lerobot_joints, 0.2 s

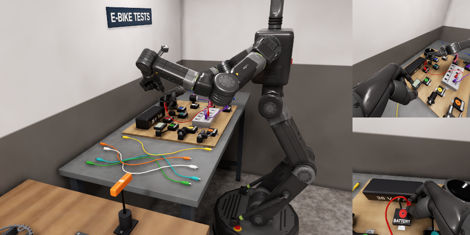R joints 56 13 -78 82 18 -59 104, 549 80 913, 14 51 -85, 97 -26 0, 0, tips 13 36 125, 16 57 126, 6 45 63, -10 43 56, -22 41 51. L joints 41 62 -15 77 107 -92 -13, 439 400 1112, -29 -49 -82, -87 50 1, 10, tips 15 -29 125, 15 -64 126, 6 -44 74, -10 -40 66, -21 -39 60. Torso joints 388. Base. Camera -69 1474 1421, 35 -87 -35, -93 -36 -2
{"right_j1.pos": 55.8, "right_j2.pos": 12.7, "right_j3.pos": -78.0, "right_j4.pos": 82.3, "right_j5.pos": 17.9, "right_j6.pos": -58.6, "right_j7.pos": 104.1, "right_grip.pos": 0, "right_thumb_x.pos": 13.2, "right_thumb_y.pos": 36.4, "right_thumb_z.pos": 124.5, "right_index_x.pos": 16.3, "right_index_y.pos": 57.1, "right_index_z.pos": 125.9, "right_middle_x.pos": 6.5, "right_middle_y.pos": 44.6, "right_middle_z.pos": 62.7, "right_ring_x.pos": -9.9, "right_ring_y.pos": 43.0, "right_ring_z.pos": 55.8, "right_little_x.pos": -21.7, "right_little_y.pos": 41.4, "right_little_z.pos": 51.4, "left_j1.pos": 41.0, "left_j2.pos": 62.4, "left_j3.pos": -14.9, "left_j4.pos": 76.6, "left_j5.pos": 107.1, "left_j6.pos": -92.0, "left_j7.pos": -13.4, "left_grip.pos": 11, "left_thumb_x.pos": 14.9, "left_thumb_y.pos": -28.9, "left_thumb_z.pos": 124.6, "left_index_x.pos": 15.5, "left_index_y.pos": -64.3, "left_index_z.pos": 125.7, "left_middle_x.pos": 6.1, "left_middle_y.pos": -43.8, "left_middle_z.pos": 74.4, "left_ring_x.pos": -10.0, "left_ring_y.pos": -40.1, "left_ring_z.pos": 66.3, "left_little_x.pos": -21.3, "left_little_y.pos": -39.2, "left_little_z.pos": 59.7, "t1.pos": 387.5, "forward.pos": 0.0, "left.pos": 0.0, "turn_left.pos": 0.0}

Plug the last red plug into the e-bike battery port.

{"right_j1.pos": 54.4, "right_j2.pos": 13.2, "right_j3.pos": -77.2, "right_j4.pos": 82.5, "right_j5.pos": 17.7, "right_j6.pos": -56.3, "right_j7.pos": 105.2, "right_grip.pos": 0, "right_thumb_x.pos": 19.3, "right_thumb_y.pos": 68.8, "right_thumb_z.pos": 109.5, "right_index_x.pos": 22.3, "right_index_y.pos": 25.4, "right_index_z.pos": 109.5, "right_middle_x.pos": 6.4, "right_middle_y.pos": 44.6, "right_middle_z.pos": 62.7, "right_ring_x.pos": -10.0, "right_ring_y.pos": 42.5, "right_ring_z.pos": 56.0, "right_little_x.pos": -21.4, "right_little_y.pos": 41.4, "right_little_z.pos": 51.4, "left_j1.pos": 41.0, "left_j2.pos": 62.4, "left_j3.pos": -14.9, "left_j4.pos": 76.6, "left_j5.pos": 107.1, "left_j6.pos": -92.0, "left_j7.pos": -13.4, "left_grip.pos": 11, "left_thumb_x.pos": 14.9, "left_thumb_y.pos": -28.9, "left_thumb_z.pos": 124.6, "left_index_x.pos": 14.9, "left_index_y.pos": -64.5, "left_index_z.pos": 125.8, "left_middle_x.pos": 6.1, "left_middle_y.pos": -43.7, "left_middle_z.pos": 74.4, "left_ring_x.pos": -10.0, "left_ring_y.pos": -40.2, "left_ring_z.pos": 66.3, "left_little_x.pos": -20.6, "left_little_y.pos": -39.3, "left_little_z.pos": 59.2, "t1.pos": 387.5, "forward.pos": 0.0, "left.pos": 0.0, "turn_left.pos": 0.0}
